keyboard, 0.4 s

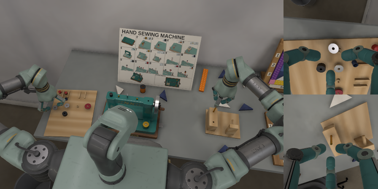R 366 889 570, 0 100 0, 45 0 -89, 22, tips 0 -19 146, 17 10 146, -16 9 146. L -441 994 610, 0 100 0, -44 0 90, 42, tips 0 29 132, 25 -14 133, -25 -14 132. Base. Camera 1047, 1 83 56, 100 -1 0

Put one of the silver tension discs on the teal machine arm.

L> a2 f13
